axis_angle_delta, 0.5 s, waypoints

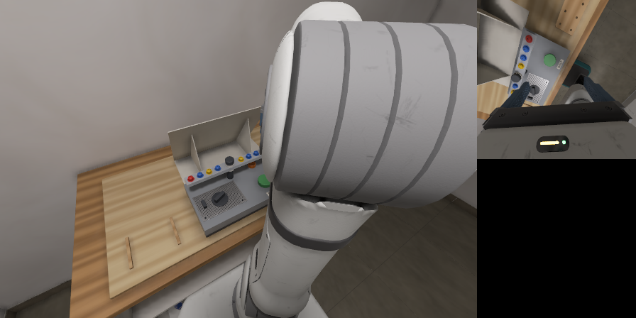R 344 -227 314, 1 0 -100, -86 -51 -1, 110. Base. Camera -4 110 660, 64 -35 -69, -48 -88 0

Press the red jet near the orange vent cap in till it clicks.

done
